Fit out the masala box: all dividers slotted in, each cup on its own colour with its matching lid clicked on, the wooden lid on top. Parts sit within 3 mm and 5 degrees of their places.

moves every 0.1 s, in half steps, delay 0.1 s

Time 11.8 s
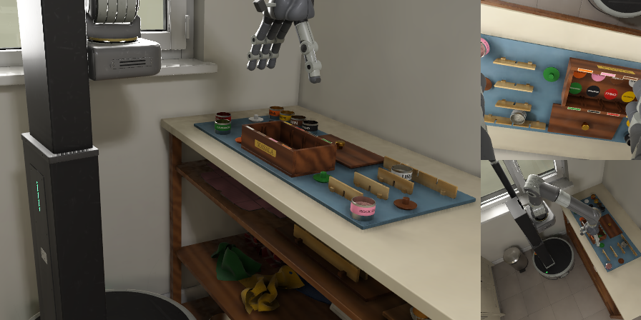C520 R529558557500600500440500580152t500408676i530590678m500590678r470590678e445438570

hold
B495500496
B483500488
B471501480
B468501478
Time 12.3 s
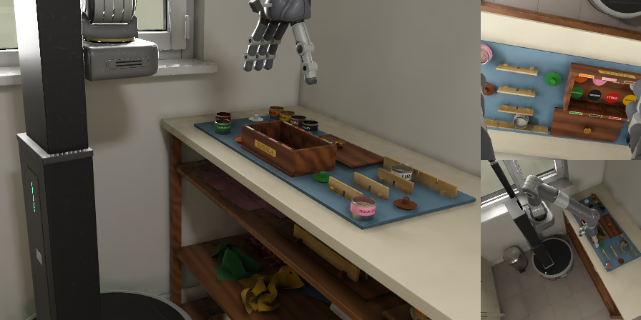C520 R525558552500600499442500581152t500408676i530590678m500590678r470590678e442438567

B476500485
hold
hold
B500500499
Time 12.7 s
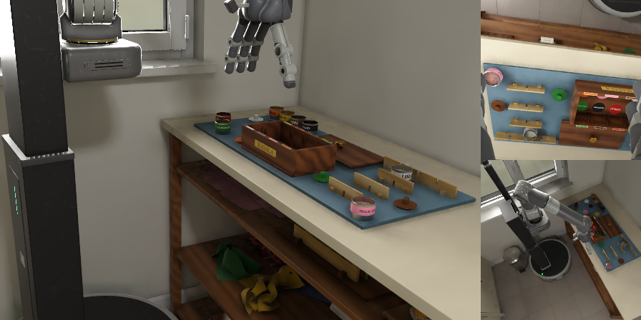C520 R516558542500600500445500584152t500408676i530590678m500590678r470590678e432438560

B498500498
B496500497
B495500497
B495500496
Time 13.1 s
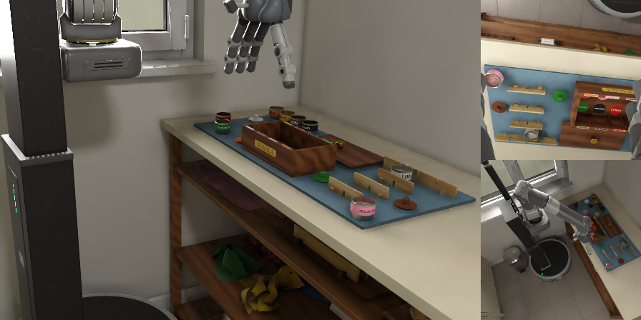C520 R515558541500600500446500584152t500408676i530590678m500590678r470590678e432438559

B495500496
B493500495
B492500495
B492500494
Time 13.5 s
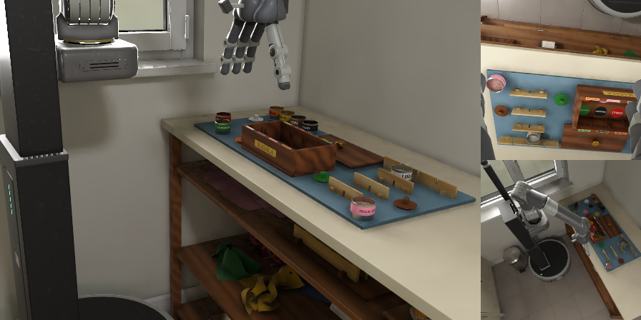C520 R512558538500600500447500585152t500408676i530590678m500590678r470590678e429438558

B492500494
B491500494
B490500494
B490500493
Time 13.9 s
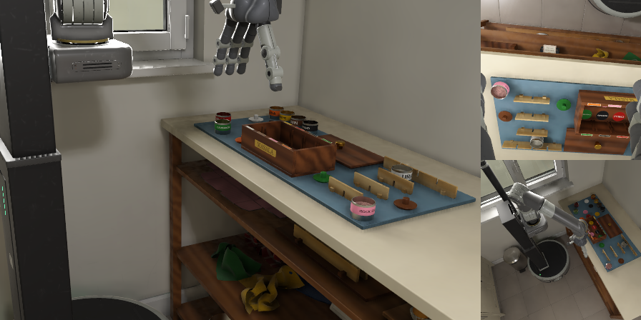C520 R508558534500600500448500586152t500408676i530590678m500590678r470590678e426438555

B490500493
B490500493
B489500493
B489500492
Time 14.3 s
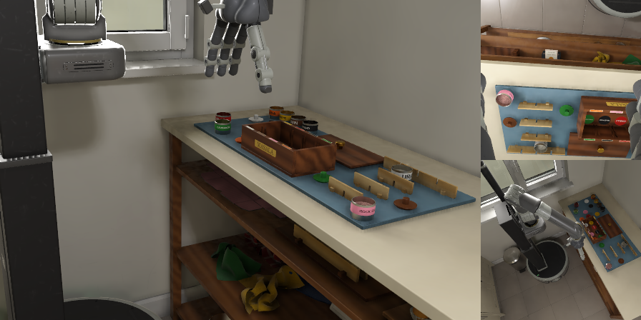C520 R503558529500600500450500587152t500408676i530590678m500590678r470590678e421438552

B490500492
B490500493
B490500493
B490500493
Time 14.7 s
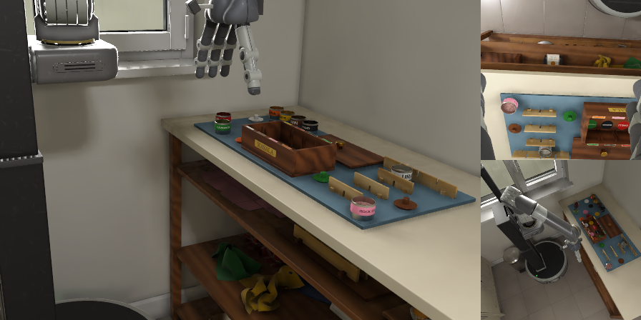C520 R498558524500600500452500588152t500408676i530590678m500590678r470590678e417438549

B490500493
B491500494
B491500494
B492500495
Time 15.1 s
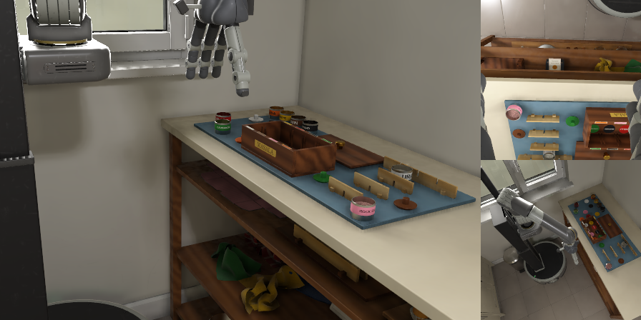C520 R493558520500600500454500589152t500408676i530590678m500590678r470590678e412438546

B493500495
B493500495
B494500496
B495500497
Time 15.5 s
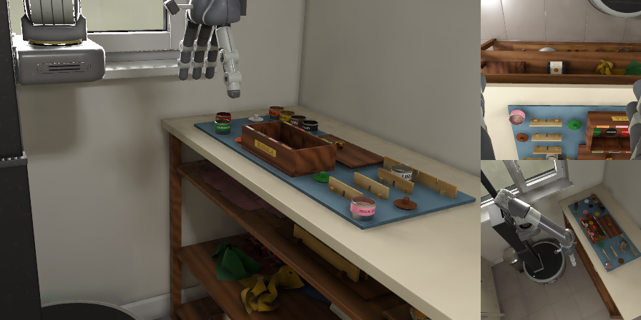C520 R489558516500600500455500589152t500408676i530590678m500590678r470590678e409438544

B495500497
B496500497
B498500498
B499500499
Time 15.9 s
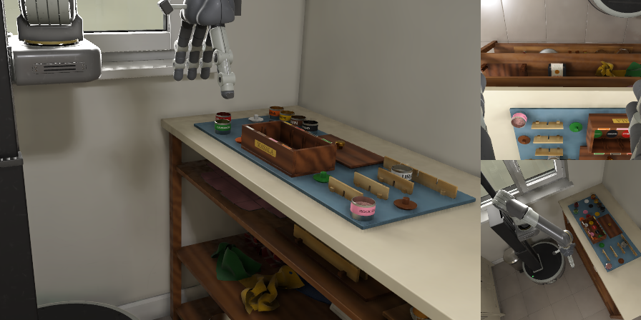C520 R487558514500600500456500590152t500408676i530590678m500590678r470590678e407438543

hold
hold
hold
hold
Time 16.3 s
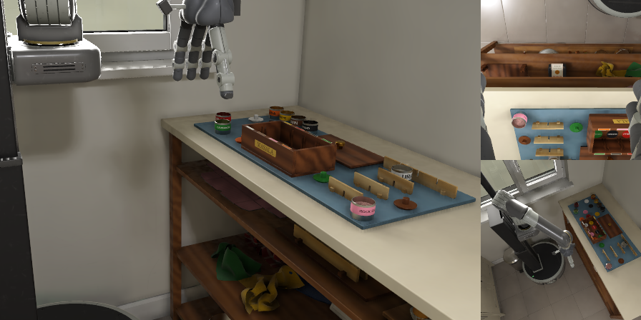C520 R487558514500600500456500590152t500408676i530590678m500590678r470590678e406438543

hold
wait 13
B502500496
B505500487
B510500476
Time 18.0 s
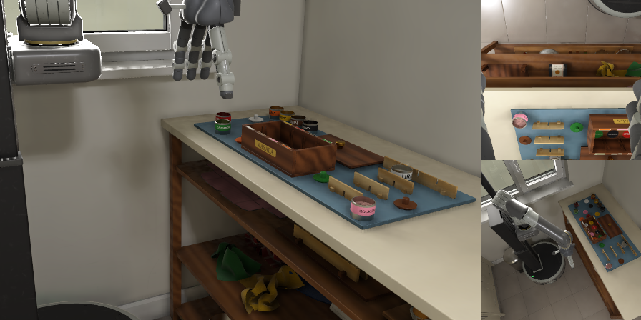C520 R486558514500600500457500590152t500408676i530590678m500590678r470590678e406438543

B514500465
R500500498 B518499454
B522499445
B525499439
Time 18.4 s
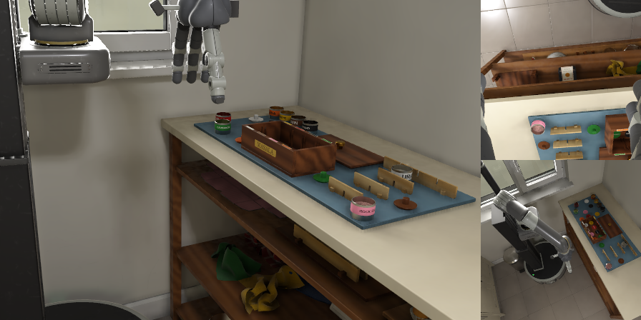C520 R485558503500600500468500595152t500408676i530590678m500590678r470590678e408438542

B527498433
B529498427
R498500498 B531498426
B531498425
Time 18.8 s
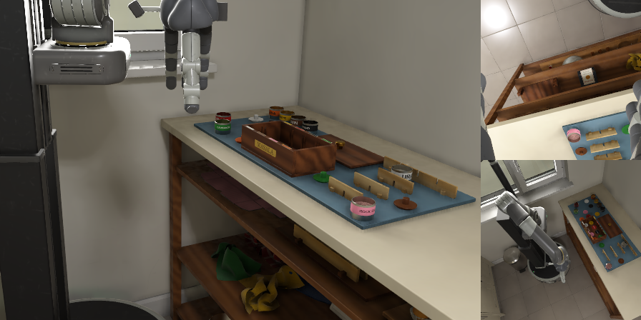C520 R479558485500600500489500599152t500408676i530590678m500590678r470590678e413438540

B531498424
B530498426
B528498430
B526498436
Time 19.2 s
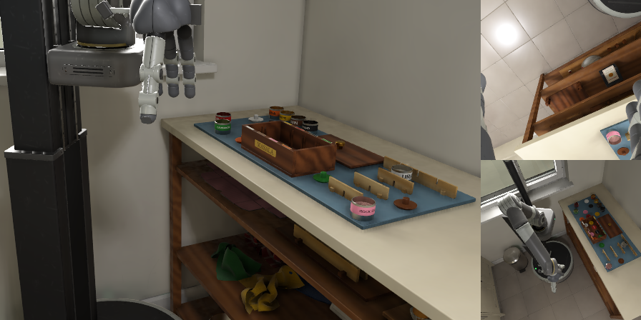C520 R469558468500600500512500599152t500408676i530590678m500590678r470590678e417438537

R500500500 B523498444
B519499453
B515499463
R500500502 B512499472
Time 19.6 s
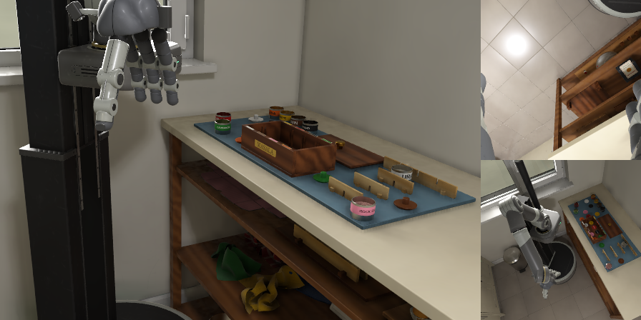C520 R459558458500600500528500596152t500408676i530590678m500590678r470590678e419439533

B507499483
R502500502 B502499494
R500498502
hold
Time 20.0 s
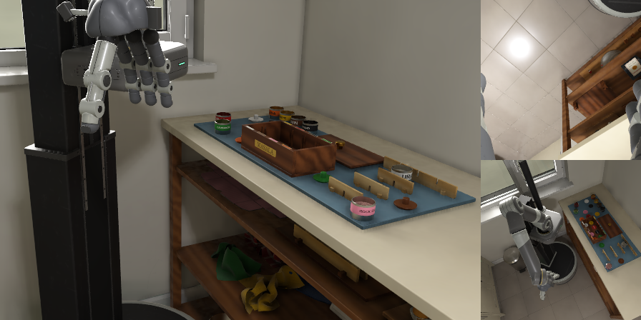C520 R457558455500600500532500595152t500408676i530590678m500590678r470590678e420438532

hold
R504500502t500501500i500499500m500499500r500499500
R518500514500502500500t500509500i500491500m500491500r500491500
R538500528500506500500t500512500i500488500m500488500r500488500
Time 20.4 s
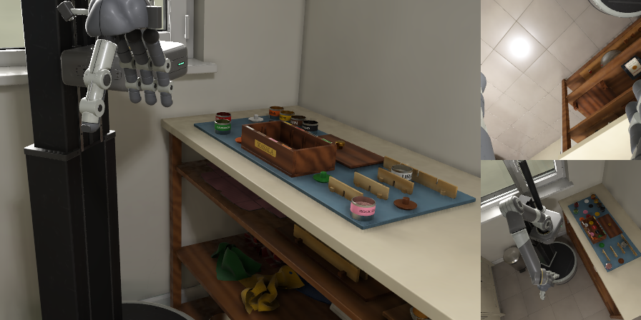C520 R457558456500600500533500595152t500409676i530589678m500589678r470589678e420438532

R569500545502510500500t500511499i500489499m500489499r500489499
R593498559502512500500t500508499i500490499m500490499r500490499
R605500569502512500500t500507500i500489500m500489500r500489500
R609500573502514498500t500506500i500488500m500488500r500488500
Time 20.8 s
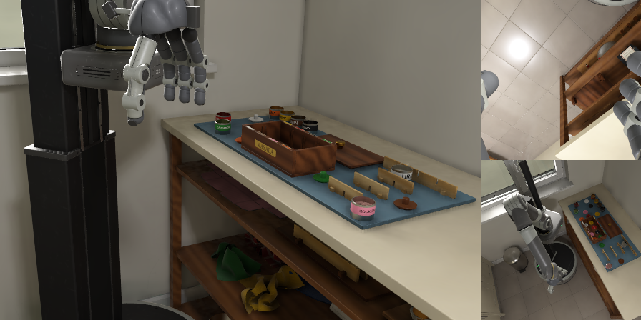C520 R474558467500600501540499592128t500422676i530573678m500573678r470573678e426437535

R609500573502514498500t500507500i500488500m500488500r500488500
R609498571502514498500t500508499i500488500m500488500r500488500
R609500571504514498500t500508499i500488500m500488500r500488500
R609500571504514498500t500509500i500488500m500488500r500488500e530508482
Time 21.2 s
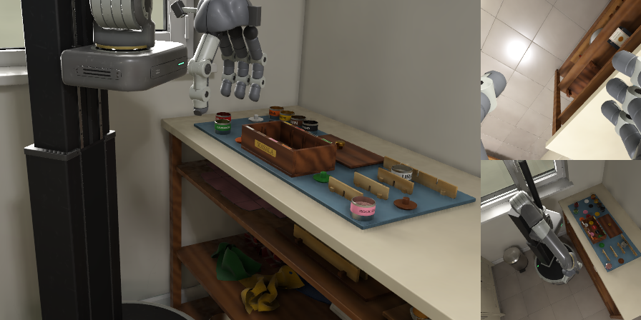C520 R498558483501600502550498587104t500431676i530558678m500558678r470558678e435435537

R607500569502514498500t500510500i500488500m500488500r500488500
R607500571502514496500t500511500i500488500m500488500r500488500
R609500573502512496500t500511500i500488500m500488500r500488500
R609500571502512498500t500511500i500488500m500488500r500488500
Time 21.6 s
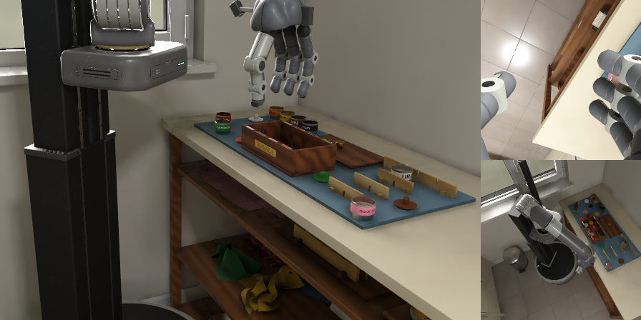C520 R523558499502600503559496580079t500441676i530543678m500543678r470543678e443438534

R609500571504514498500t500511500i500488500m500488500r500488500
R609500571502514496500t500512500i500488500m500488500r500488500
R609500571502514496500t500512500i500488500m500488500r500488500
R609498573502514496500t500512500i500488500m500488500r500488500
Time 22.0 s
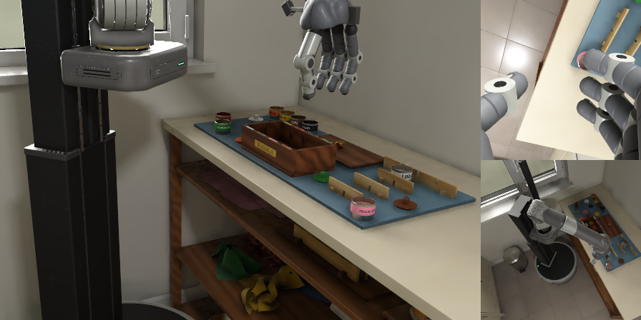C520 R547558515503600504567494574051t500454676i530529678m500529678r470529678e457442529

R609500571502514496500t500512500i500495500m500495500r500495500e574532493
R609502571502514496500t500512500i500495500m500495500r500495500e578538497
R607510571502514496500t500513500e582542505
R607522571500514496500t500513500e588548511
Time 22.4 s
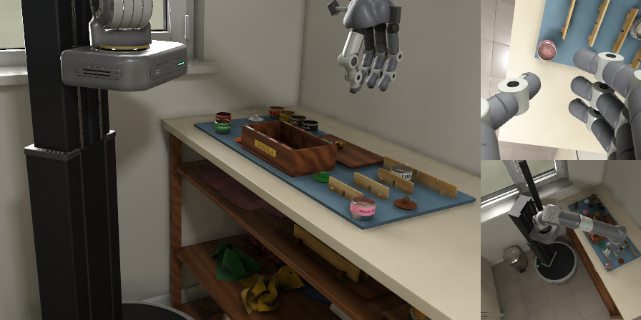C520 R571558531505600506575492565029t500468676i530520678m500520678r470520678e474450528

R609550571500514496500t500504499i500497499m500497499r500497499
R611578571502514496500t500511496i500493498m500493498r500493498
R611592571502514496500t500503499i500499500m500499500r500499500
R609594571500514496500t500510497i500496499m500496499r500496499
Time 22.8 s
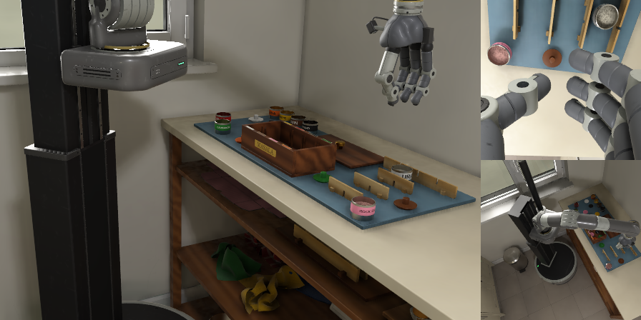C520 R592568545506600506581491558016t500477675i530516677m500516677r470516677e496464532

R605594569500514494500t500499502i500504501m500504501r500504501
R599596565500512494500
R577596547500510494500
R552592529500506494500
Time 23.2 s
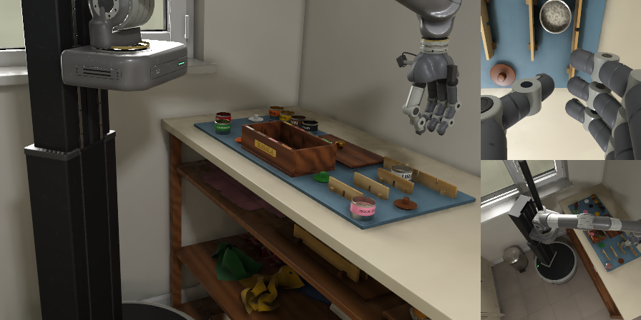C520 R618592563508600506587490548014t500480675i530518678m500518678r470518678e518487544

R526576512
R508556500
R500530496
hold
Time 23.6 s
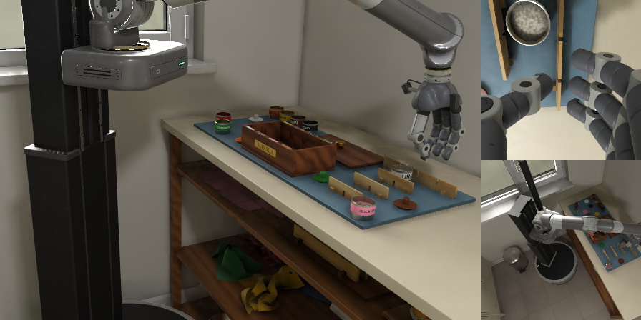C520 R623608566510599505588489546016t500479676i530518678m500518678r470518678e525502549

R500498496
hold
R500502500
R500518508
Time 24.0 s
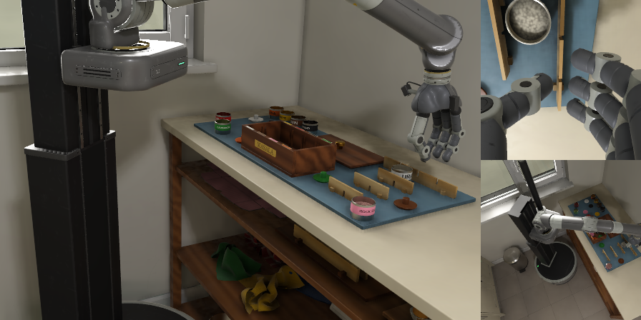C520 R623608565511599505588488547016t500479676i530518678m500518678r470518678e525502548

R500536514
R500554516500498502500e508540504
R502562514500496500500
R500552508
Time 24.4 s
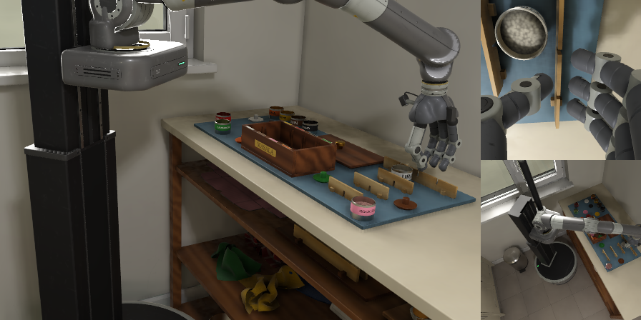C520 R623617568510599505587489548016t500479676i530518678m500518678r470518678e526507550

R500532502
R500514500
hold
hold
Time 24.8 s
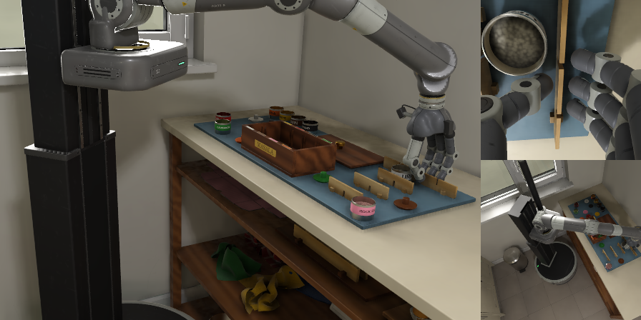C520 R623623569510599506587488548016t500479676i530518678m500518678r470518678e528513550

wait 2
Rt500504500i500496500m500496500r500496500
Rt500505500i500495500m500495500r500495500
Rt500505500i500495500m500495500r500495500
Rt500505500i500495500m500495500r500495500
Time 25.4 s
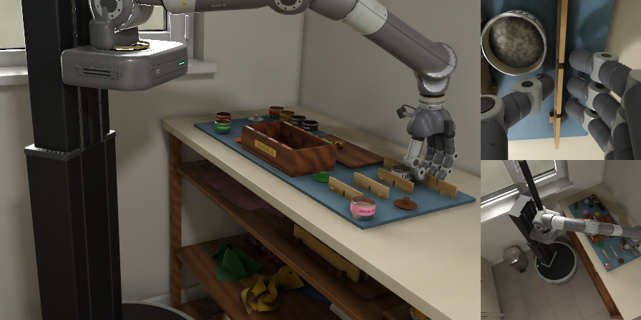C520 R623623569510599506587488548011t500482676i530516678m500516678r470516678e527513550

Rt500505500i500495500m500495500r500495500
Rt500505500i500495500m500495500r500495500
Rt500501500i500498500m500499500r500499500
Rt500512494i500495497m500495497r500494497
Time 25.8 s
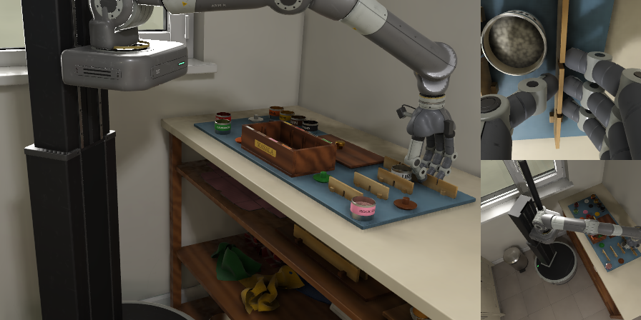C520 R623623569510599506587488548002t500486677i530511679m500511679r470511679e527513550

Rt500523488i500489495m500489495r500489495
Rt500530482i500485492m500484492r500484492
R500496500t500529483i500485493m500485493
R498476502m500484493
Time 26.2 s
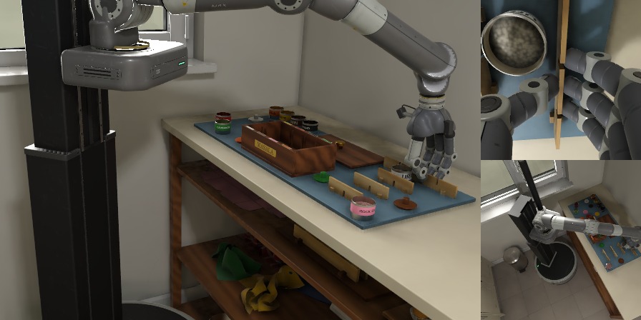C520 R623623569510599506587488548000t500488675i530510678m500510678r470510678e527513550

R492452504t500528484i500485493
R470430512
R446420523
R426428533
